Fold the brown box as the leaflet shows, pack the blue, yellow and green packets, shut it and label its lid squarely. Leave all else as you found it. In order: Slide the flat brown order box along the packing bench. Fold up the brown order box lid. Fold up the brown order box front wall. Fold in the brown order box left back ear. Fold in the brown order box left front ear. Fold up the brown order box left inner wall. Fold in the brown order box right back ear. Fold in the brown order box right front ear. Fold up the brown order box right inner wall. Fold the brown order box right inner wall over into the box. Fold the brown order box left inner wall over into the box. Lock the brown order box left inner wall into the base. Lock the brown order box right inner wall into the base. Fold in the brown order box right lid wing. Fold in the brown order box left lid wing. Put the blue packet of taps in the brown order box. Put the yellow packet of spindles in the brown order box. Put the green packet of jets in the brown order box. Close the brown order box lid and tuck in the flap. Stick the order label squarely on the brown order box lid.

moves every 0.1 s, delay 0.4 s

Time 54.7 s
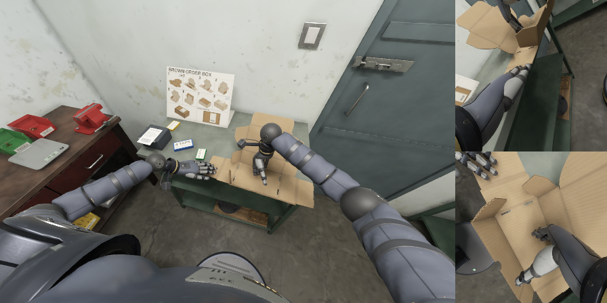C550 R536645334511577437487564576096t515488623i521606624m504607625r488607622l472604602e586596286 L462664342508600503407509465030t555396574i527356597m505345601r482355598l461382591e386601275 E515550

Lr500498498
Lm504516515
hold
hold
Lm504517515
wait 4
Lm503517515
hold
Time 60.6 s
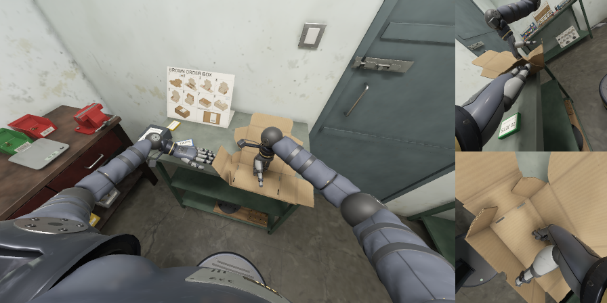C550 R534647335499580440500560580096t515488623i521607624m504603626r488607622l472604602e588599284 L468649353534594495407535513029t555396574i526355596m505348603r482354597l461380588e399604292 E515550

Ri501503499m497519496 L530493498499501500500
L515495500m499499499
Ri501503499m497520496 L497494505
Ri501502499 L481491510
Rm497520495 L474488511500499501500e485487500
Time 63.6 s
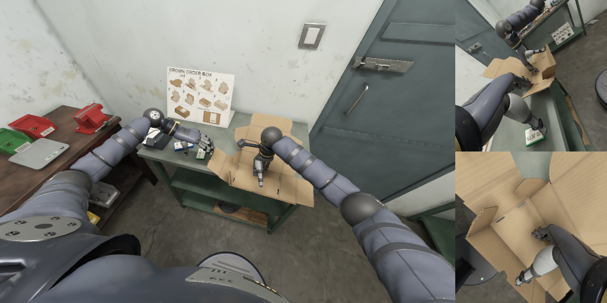C550 R534646335500579438500562579096t515488623i521607623m504606625r488607622l472604602e587599284 L469629356524597497404524511096t515513623i521394624m505394625r487393622l472396602e395595297 E515550

R505471493499500500500m498512496e514484503 L528481479500485507500
R505464487501498501500m502489503 L531479476500484508500
R509469483505496501500m503482506 L530482477500484507500
R513478483508493502500m503482505 L529488480499484506500
R516487482510491503500 L529496484498484505500
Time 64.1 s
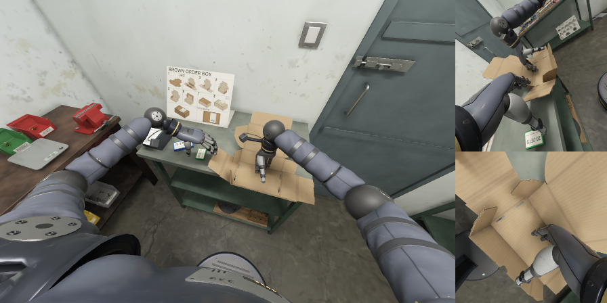C550 R536639334500577436500564577096t515488623i521606624m500628620r488607622l472604602e590593286 L476624350518598500402518498096t515512623i521394624m505394625r487393622l472396602e392593294 E515550

R517491483511490503500 L529502487498484505500
R518493482513490503500 L531506487497484505500
R519493481513489504500m500499500 L532506487497483505500
R520493482513489504500 L532505488498483505500
R519494484513490503500 L531505488498484505500
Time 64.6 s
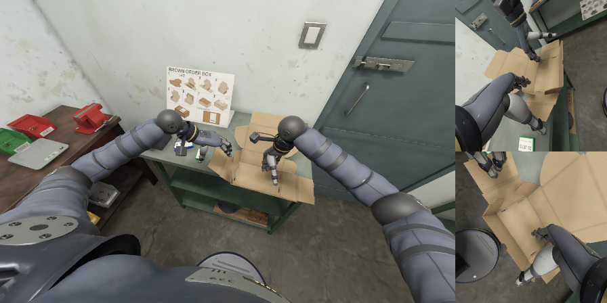C550 R543628326504586450487550585096t515488623i521606624m504607626r488607622l472604602e604591278 L491619341505600501405506469096t515512623i521394624m505394625r487393622l472396602e397594300 E515550

R519495485513490503500e524501463 L531507489497485505500
R519495485512490503500 L530509491497485506500
R521496485512489503500 L530511492495485507500
R524497485512488504500 L531514493494486507500
R529499487510487504500 L531515494493486507500
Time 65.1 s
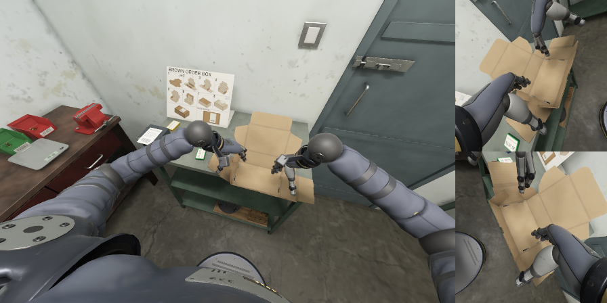C550 R554624318506596474467526591096t515488623i521606624m504606626r488607622l472604602e620591259 L508622334496600496419495442096t515512623i521394624m505394625r487393622l472396602e416602308 E515550

R534502489507486504500 L529515494493487507500
R537505491506486505500 L519510496496491504500
R540506492505485505500
R542506492505484504500 L499500500500500500500
R544506492505484504500
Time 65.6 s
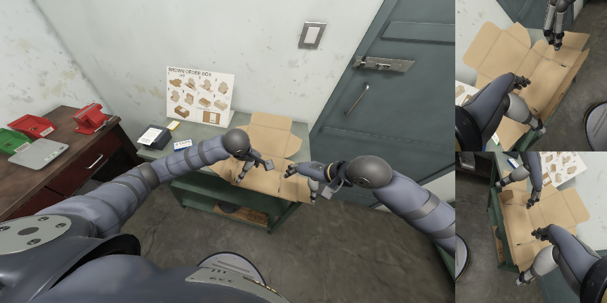C550 R568623312503600494446506584096t515488623i521606624m504606626r488607622l472604602e632584235 L524629330486597482439477424096t515512623i521394624m505394625r487393622l472396602e441607312 E515550

R544507493505484504500
R541507494505484504500
R527504497503489503500
L500500500
R499500500
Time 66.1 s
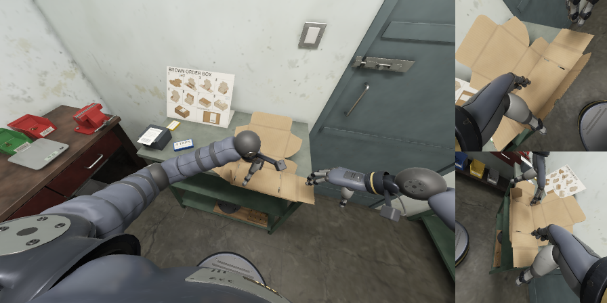C550 R591627308495600503424494565096t515488623i521606624m504606626r488607622l472604602e638572218 L525630330485597481441476423096t515512623i521394624m505394625r487393622l472396602e444607312 E515550

hold
hold
hold
hold
L500499498
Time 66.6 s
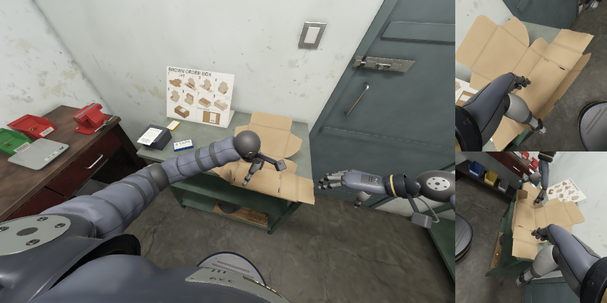C550 R597628307491599505419490557096t515488623i521606624m504606626r488607622l472604602e638571217 L525630330485597481441476423096t515512623i521394624m505394625r487393622l472396602e444607312 E515550

hold
L500499498
hold
hold
hold
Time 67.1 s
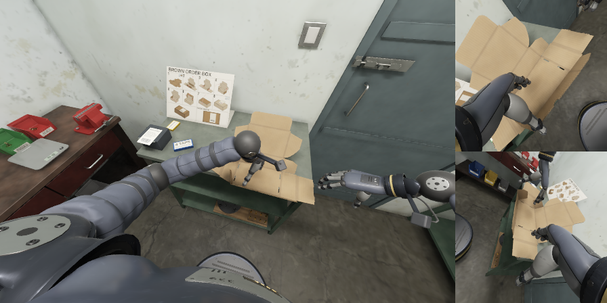C550 R597628307491599505419490557096t515488623i521606624m504606626r488607622l472604602e638571217 L526630329485597481441476423096t515512623i521394624m505394625r487393622l472396602e444607312 E515550

Rt507504502i500503499m500501500
Rt535524501i501509496m500509498r499503499
Rt557555488i503525486m500523494r498514494l497504497
Rt551581468i505530479m500536484r497525487l494509493
Rt514588453i505530475m501531483r496529482l490516486
Rt486564462i503516485m501522484r497518487l491516485
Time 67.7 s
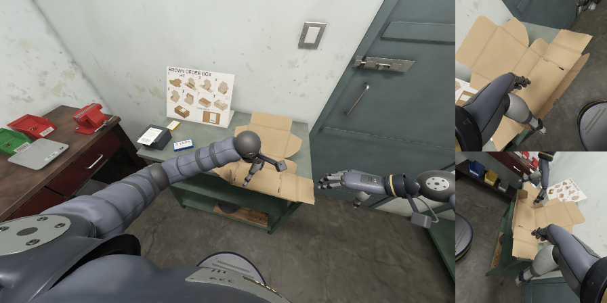C550 R597628307491599505419490557096t527493625i521609623m504609625r488608621l472604602e638571217 L526630329485597481441476423096t515512623i521394624m505394625r487393622l472396602e444607312 E515550

Rt479534480m500511490r498510491l494511489
Rt490512492i500502497m500506495r499507493l497505494
Rt493505498l499503496
R504509506t495503499l499503496 L503504501497498502500
R511524515i500501499l499502497 L507510502493496505500
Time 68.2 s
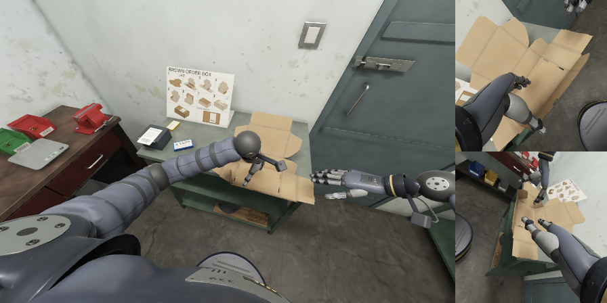C550 R597628307491599505419490557033t563599577i527642599m505651604r483639603l461620589e638571217 L526630329485597481441476423096t515512623i521394624m505394625r487393622l472396602e444607312 E515550

R515535523i500501499 L510515503490494507500e519496504
R517537526501499500500t501500500 L511517503489494508500e519490507
R516535530501497500500i500502497 L509516503488494508500e517486510
R514532534501494500500t499500500i500501498 L505513503487495508500e516485510
R512528538500492499500 L503512503487496508500e515486510
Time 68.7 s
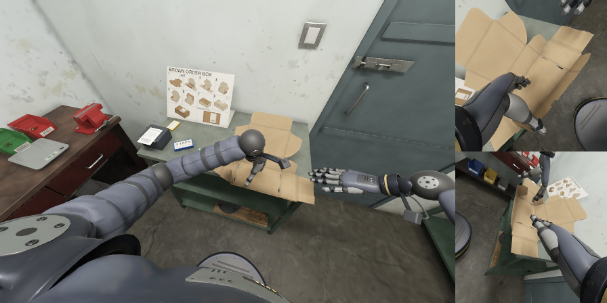C550 R601636313491599505419490557029t556604574i526641600m504653602r482645598l460621587e636578222 L528634329481594471447465423096t515512623i521394624m505394625r487393622l472396602e449607313 E515550

R512526540500492499500i500500499 L503512503488497507500e514486509
R511523538501492499500i500501499 L503512503491497505500e510488507
R510520533501493499500i500501499 L502512502495498503500e505491505
R508517528500494499500i501504495 L500513500497499502500e502495503
R505510517500496499500 L499515499e501500500
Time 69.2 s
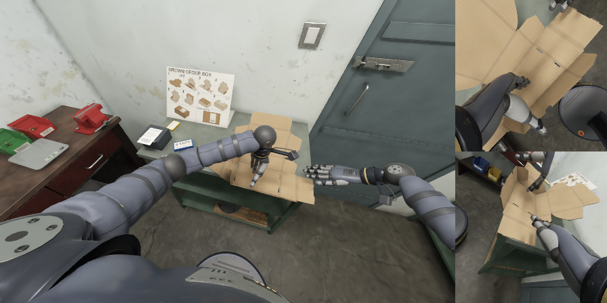C550 R608653331490599505413489548028t555604574i526640602m504653602r482645598l460621588e626592245 L531641330471581449461441430096t515512623i521394624m505394625r487393622l472396602e458599318 E515550

R501504507 L500518499e500504497
R491503505500499500500i500503496 L499515498
R480505510500497500500 Li501495498m500495500
R477506510500496500500 Lm500494500
R481505503 Li502493498m500493500r501497499
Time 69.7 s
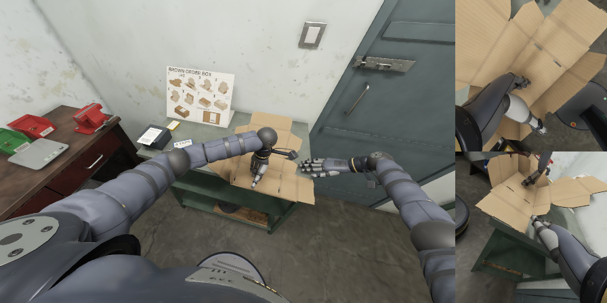C550 R611660344490599505409489539028t555604574i527641601m504653602r482645598l460621588e615593265 L532647331470577444463437432096t515512623i520398625m504398625r487395622l472396602e460597319 E515550

R481501492500498500500 Li503491497m500491499
R483496483i505508490 Li504488496m500488499r501494498
R481493481i505510488m500501498e518501471 Li504487496m501487498r501494498
R479491482i506510487m500501498 Li505488497m501486498r501494498
R477492484i505509488m500500499 Lm502485498r500494498
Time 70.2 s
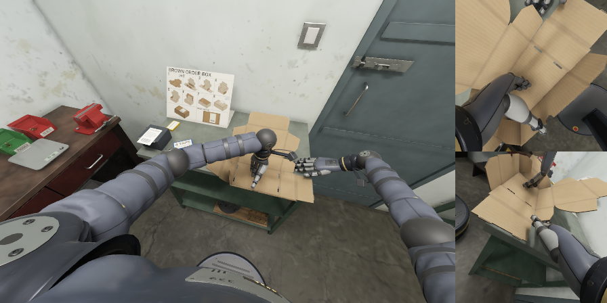C550 R603662345490599505407489535026t555604574i522635606m504653602r482645598l460621588e613596265 L531647332471579446464439430096t515512623i518402626m503401626r487397623l472396602e459597320 E515550

R479493485i503506491 Li506487495m502485498
R480494488i502504492m500500501 Lm501484498
R479496491i499501498 L500513497i505486494
R477499498i498499501 Lm501483497
R475502503i498498503m502501499 Li504486494m502482497
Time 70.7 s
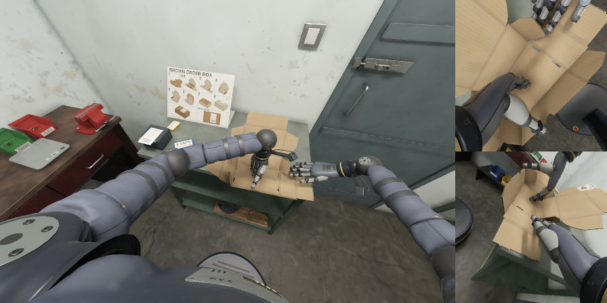C550 R593657335490599505407489534030t555604574i529644597m503653602r482645598l460621587e622596251 L532647331471579446463439430096t515512623i520399626m504398625r489393621l472396602e460597320 E515550

R475506507 L499513498i504486494m502481497
R480509508i499499502m501501498 Lm502480496
R504508499m500500499 Li503487494r500498500
R531507486r500500499 Li502488494m503479495r500499500
R545506479m499500500e516490477 Lr499500500
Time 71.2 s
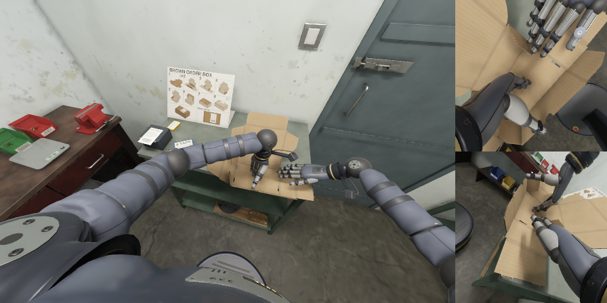C549 R580656333490599505407489534030t555604574i527644596m505654602r482645598l460621587e622598250 L532647332471579446463439430096t515512623i523396625m503398626r488391621l472396602e460597320 E515550

R544505478 L498514498i500490495m502479495r499501500
R540504478r500501500 Lr500502501
R535503476r500500501 Li499491496m502479495
R521505469 Lr501502501
R505507462 Li498492496m501478495
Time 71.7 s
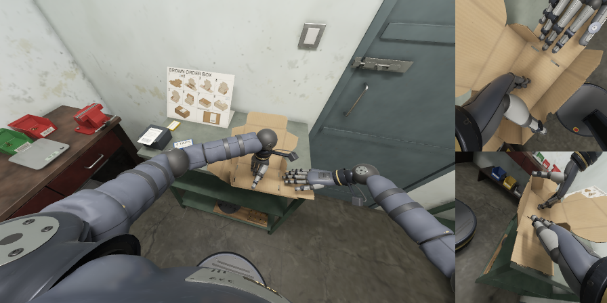C549 R592659326490599505407489534030t555604574i527644597m504654601r482645597l460622587e625595243 L532646332471580447463440429096t515512623i523392623m504396625r487391621l472396602e459597320 E515550

R492509458 Lr500501500
R485509458 Li498494497m502478494
R477507462e508482472 Li498496498m502478494
R472504470 Li498497498
R480502484 Li497498499
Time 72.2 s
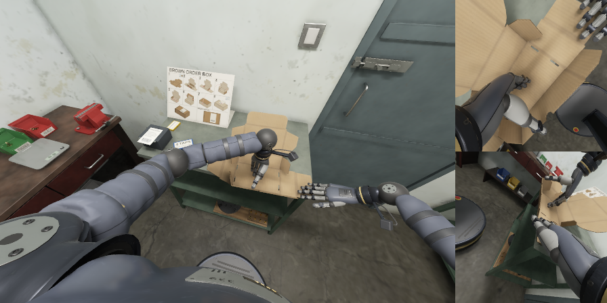C549 R600661307490599505407489534030t555604574i527644597m504654601r483645598l460622587e631590226 L532646332471580447462440430096t515512623i523390622m504395626r488393622l472396602e459597320 E515550

R493502496 Li497500500m502477494
R500502502 Li497503501
Li496505501m502477493
Rl500502497 Li496507502m503476493
Rl500501498 Li497508503
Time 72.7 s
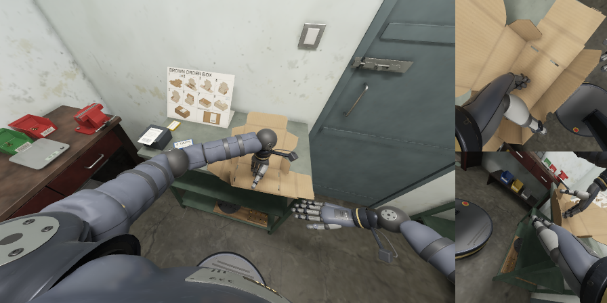C549 R590662292490599505407489534030t555604574i527644597m504654601r483645598l460622587e634584216 L533646332471580447462440430096t515512623i523390622m504395626r487393622l472396602e459597320 E515550

R501501503 Li498508503m502474493
R501502504 Li500505502
R501502504 Li502497499m501473493
Li502493498
R501501502 Li502493498m500473493
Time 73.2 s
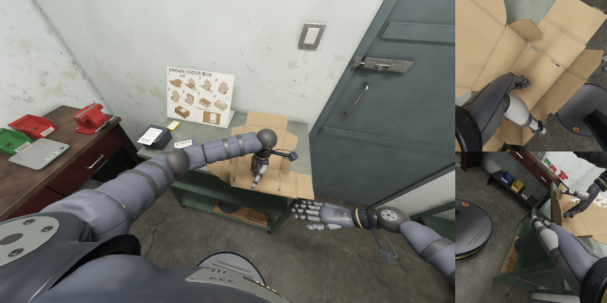C550 R590663292490599505407489534030t555604574i527644597m504654601r483645598l460621588e634584216 L532647332471580447463439430096t515512623i519400625m505396625r487393622l472396602e459597320 E515550

hold
Li501498500
Li501497499m499474493
hold
Li501496499
R500501504
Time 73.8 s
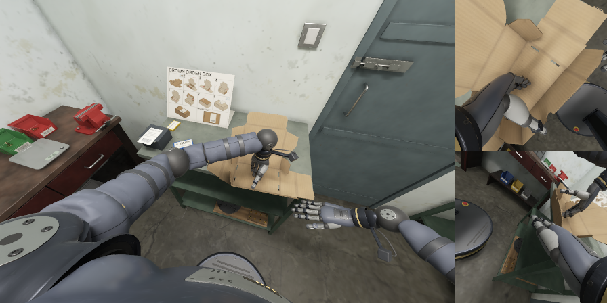C549 R590663293490599505407489534030t555604574i527644597m504654601r483645598l460621588e634585217 L532647332471579447463439430096t515512623i520397625m505396625r487393622l472396602e459597320 E515550

R496501513 Li502496498m499474493
R494502523 Li502496498
R499501528 Li502496498m499474493
R505498530
R504494529r499501499 Li501498499m498474493
R501491528r499501498 Li501501500
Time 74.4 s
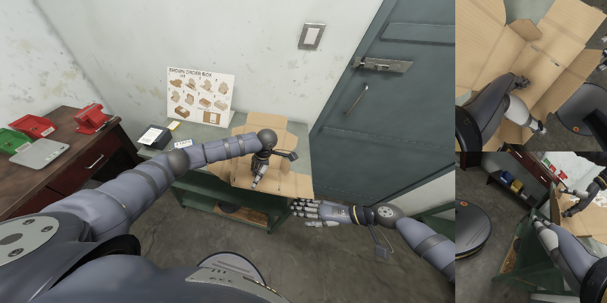C549 R589663298490599505407489534030t555604574i527644597m504654601r483645598l460621588e632588220 L532647332471579447463439430096t515512623i521395624m505395625r487393622l472396602e459597320 E515550

R498491527r498501498 Li501503501m498475493
R494491526 Li500505502
R490492525r497501498 Li499501501
R486494524r499500500 Li499498500m499474494
R480498521m499501499r500500501 Li499496499m499474494
